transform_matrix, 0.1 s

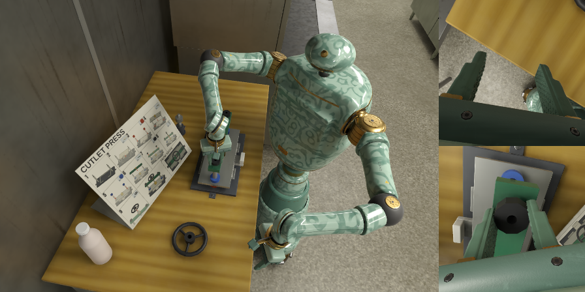R 475 -69 1126, 0 1 -100, 93 -36 0, 35. L 586 319 1119, 32 -14 -94, -42 -91 -1, 58. Base. Camera 898 514 2051, -39 -52 -76, -82 57 3
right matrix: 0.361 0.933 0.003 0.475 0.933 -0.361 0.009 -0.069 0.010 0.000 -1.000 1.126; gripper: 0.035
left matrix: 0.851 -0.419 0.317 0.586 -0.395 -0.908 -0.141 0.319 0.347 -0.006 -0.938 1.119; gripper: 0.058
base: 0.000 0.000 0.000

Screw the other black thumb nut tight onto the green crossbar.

right matrix: 0.733 0.680 -0.003 0.475 0.680 -0.733 0.007 -0.070 0.003 -0.008 -1.000 1.126; gripper: 0.026
left matrix: 0.851 -0.419 0.317 0.586 -0.395 -0.908 -0.140 0.319 0.347 -0.006 -0.938 1.119
